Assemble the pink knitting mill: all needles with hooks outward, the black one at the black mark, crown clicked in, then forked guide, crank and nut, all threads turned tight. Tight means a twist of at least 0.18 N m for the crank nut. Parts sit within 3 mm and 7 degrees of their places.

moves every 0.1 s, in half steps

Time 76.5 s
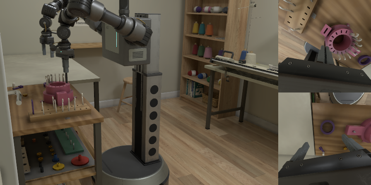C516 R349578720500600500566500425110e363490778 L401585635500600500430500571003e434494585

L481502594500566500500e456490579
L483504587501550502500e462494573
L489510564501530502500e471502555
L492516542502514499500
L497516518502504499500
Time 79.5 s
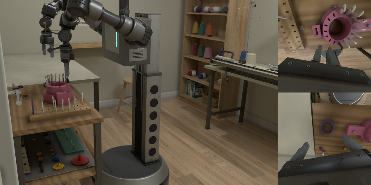C516 R349578721500600500566500425110e363490778 L401590636500600500487500599020e432494589

L529516384500576500500e562504418
L529516386500576500500e564506423
L531516385500576500500
L531516385498576501500
L531518384498576501500
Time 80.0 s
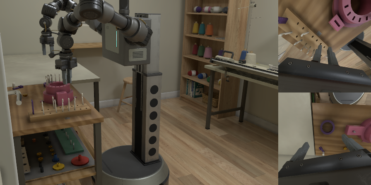C516 R349578720500600500566500425110e363490778 L410595603500600500558500582020e449496569

L528520389498576501500
L527526397500570500500e561532447
L522536418499556498500e543540457
L516546443497536499500e521542473
L506552471498520501500e505546482
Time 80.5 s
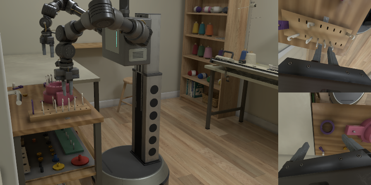C516 R350578720500600500566500425110e363490778 L415604582500600500589500546020e462504557

L502554493e494552487
L501544502e495544489
L500530500
L500514500
hold
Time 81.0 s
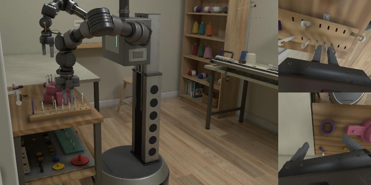C516 R349578720500600500566500425110e363490778 L415612581500600500590500544020e461513554

hold
hold
L500500500
hold
L500500500500500500480
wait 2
